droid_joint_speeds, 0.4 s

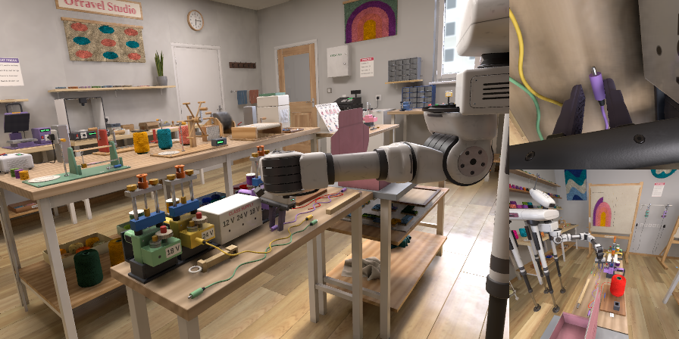R joints -31 89 97 102 -81 -83 -149, 740 -170 16, 12 2 -99, 97 -24 11, 24. Torso joints 550. Camera 288 826 445, 45 -87 -21, -89 -45 -7

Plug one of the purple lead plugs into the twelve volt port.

[0.03, 0.00, 0.00, -0.04, -0.05, -0.04, 0.03, 0.78, 0.000]
